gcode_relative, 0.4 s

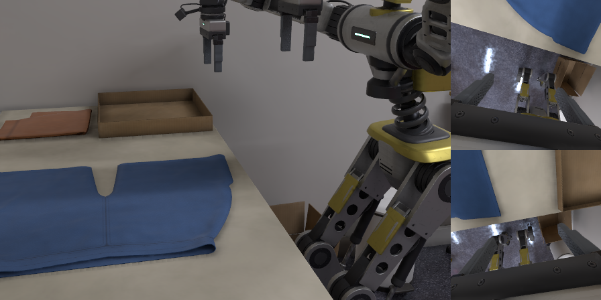R 439 -219 1019, 0 0 -100, 0 -100 0, 110. L 361 182 1116, 0 0 -100, 0 -100 0, 110. Base. Camera 782 1188 1291, -24 -91 -34, -97 26 0

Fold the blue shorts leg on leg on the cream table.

T1 G91 G1 X0.2 Y0.9 Z-0.9 A0.0 B0.0 C-0.5 S70.0
T2 G91 G1 X1.2 Y0.6 Z-1.0 A0.0 B0.0 C-0.5 S70.0
M100 (base) 0.0 0.0 -0.1
